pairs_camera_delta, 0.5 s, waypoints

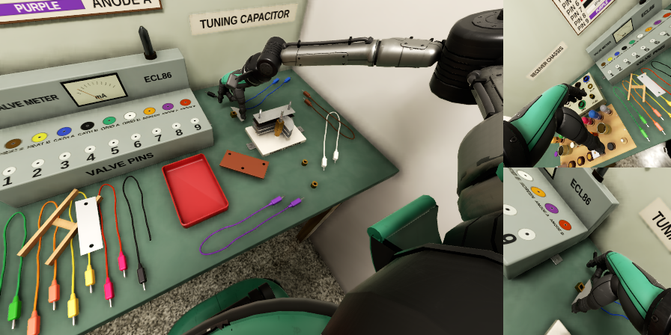R -59 -186 639, -9 55 83, -73 -61 32, 56, tips 15 0 126, 19 97 127, 5 43 92, -10 41 66, -21 39 60. L -466 111 113, -7 58 81, 46 74 -49, 96, tips 15 12 123, 21 -106 124, 4 -106 125, -13 -107 122, -28 -104 102. Base. Head -28 47. Camera 1260, 7 -58 -81

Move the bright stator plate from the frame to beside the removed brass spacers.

R: position x=+0 y=+0 z=+0 grip=+15 thumb thumb_x=+0 thumb_y=-12 thumb_z=-3 index index_x=-4 index_y=+8 index_z=-3 middle middle_x=+1 middle_y=+0 middle_z=-17 ring ring_x=+0 ring_y=+0 ring_z=+0 little little_x=+0 little_y=+0 little_z=+0 | L: position x=+0 y=-1 z=+0 | base forward=-1 left=+0 turn_left=-0.1 | head pan=+0.2 tilt=-0.2
